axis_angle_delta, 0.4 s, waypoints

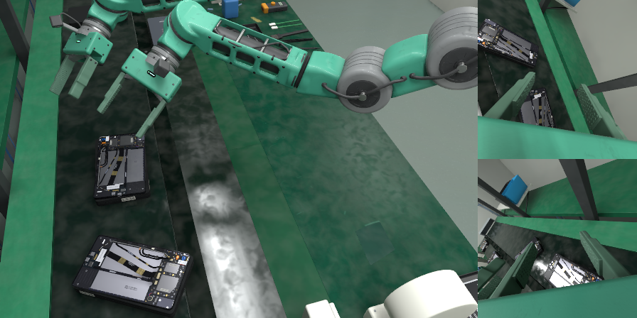R 775 -168 226, 59 63 -49, 53 -77 -35, 80. L 667 -28 230, 72 46 -52, 69 -57 44, 80. Base. Camera 628 621 781, -21 -64 -74, -95 30 1

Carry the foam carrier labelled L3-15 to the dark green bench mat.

right position: 0.0 0.0 0.0; rotation: -0.42 -0.23 -0.88 0.1; gripper: 8.1
left position: 0.0 0.0 0.0; rotation: 0.10 -0.28 -0.95 0.1; gripper: 8.0
base: 0.0 2.4 12.3
